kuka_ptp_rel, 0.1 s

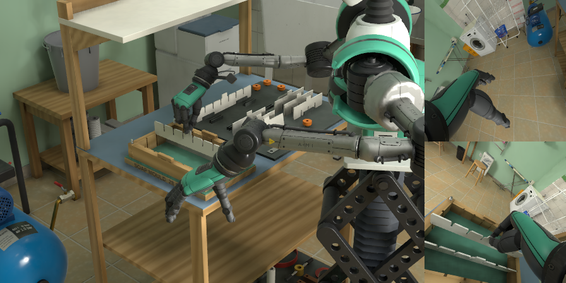R joints 34 41 -33 89 73 -60 -35, 535 -179 933, 6 9 -99, 60 80 11, 0, tips 15 39 124, 17 52 126, 7 45 65, -10 42 58, -22 41 52. L joints 88 119 -90 129 82 -50 13, 336 449 1069, 0 0 -100, -100 0 0, 96, tips 15 12 123, 21 -106 124, 4 -106 125, -13 -107 122, -28 -104 102. Torso joints 352. Base. Camera 46 1548 1833, 21 -86 -47, -98 -22 -3

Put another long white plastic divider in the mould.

R: PTP_REL {A1 -0.08, A2 -0.16, A3 -0.08, A4 -0.29, A5 -0.05, A6 0.21, A7 -0.23}
